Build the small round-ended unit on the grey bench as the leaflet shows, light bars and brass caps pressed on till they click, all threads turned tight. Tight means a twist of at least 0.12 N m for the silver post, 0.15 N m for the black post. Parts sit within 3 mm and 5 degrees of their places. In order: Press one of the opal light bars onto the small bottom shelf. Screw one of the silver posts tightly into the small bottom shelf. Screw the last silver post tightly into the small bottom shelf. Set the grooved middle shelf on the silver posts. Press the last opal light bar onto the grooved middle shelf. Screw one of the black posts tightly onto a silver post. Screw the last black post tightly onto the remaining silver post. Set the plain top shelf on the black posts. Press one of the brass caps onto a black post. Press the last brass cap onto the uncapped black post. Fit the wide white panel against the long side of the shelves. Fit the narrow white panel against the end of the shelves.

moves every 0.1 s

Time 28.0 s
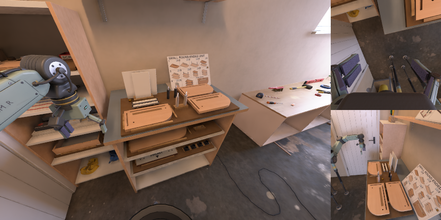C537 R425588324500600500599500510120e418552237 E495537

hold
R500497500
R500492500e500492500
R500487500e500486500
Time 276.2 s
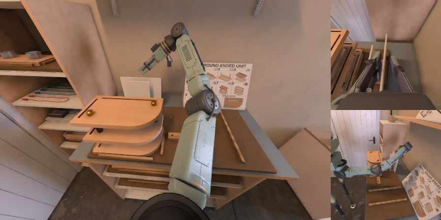C540 R472558404423564496499504600023e534565330 E505540

hold
hold
hold
R499503502
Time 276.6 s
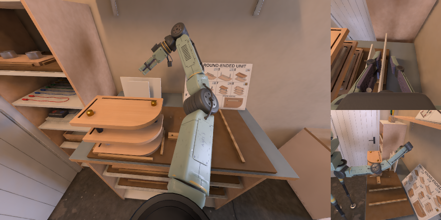C540 R472559405424564496498504600023e533564330 E505540

R497507503
R496510503499499500500
R495512503
R495514501
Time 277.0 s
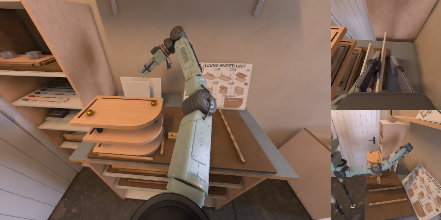C540 R471563406424564495497505600023e532566331 E505540

R496514499501500501500
R495518499501500500500
R494523501e510513498
R493524503
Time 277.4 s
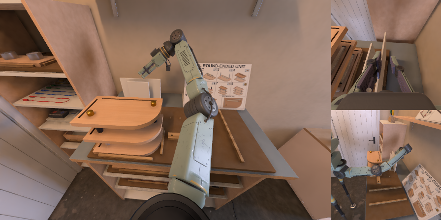C540 R470563405422563495497504600023e535569332 E505540

R493525504500501498477
hold
hold
hold
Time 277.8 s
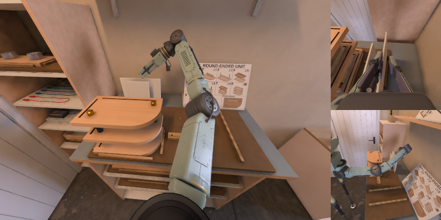C540 R470563405422562495497504600016e535569332 E505540

hold
R493524506501500498500
hold
hold
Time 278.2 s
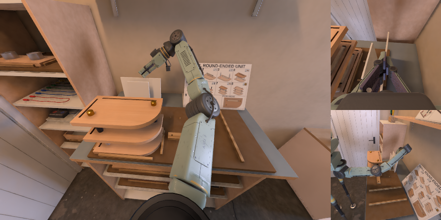C540 R470563405422563495497503600000e536569332 E505540

hold
hold
R493519506500501498523
R493514506
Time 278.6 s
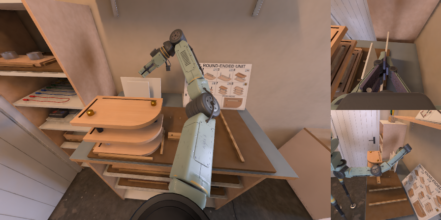C540 R470563405423563496497503600000e536569331 E505540

R493510506
R493506505
R496506503499503499500
R499506502498505499500
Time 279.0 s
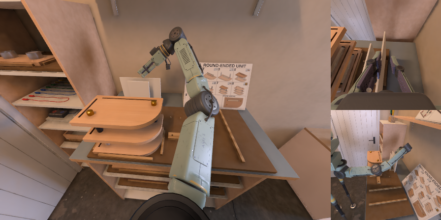C540 R470563405424565496500505600023e535567331 E505540

R502508503499506499500
R502508502499505500500
hold
hold
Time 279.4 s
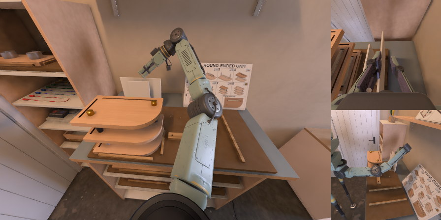C540 R471563405423564499505507600023e538569330 E505540

hold
R501507498501502498500
R500507495
R500512494502502499500
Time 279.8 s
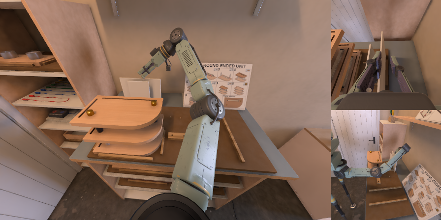C540 R470563403423564501507506600023e540570329 E505540

R498517495
R497524497501501498500
R495530500
R495531503
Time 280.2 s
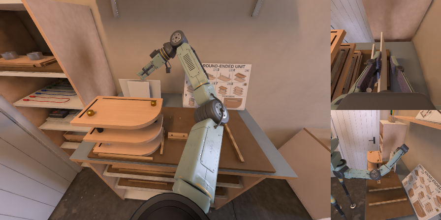C540 R470563401422563503507504600023e544574329 E505540

R495532506500500496477
R495532507
hold
R495532508
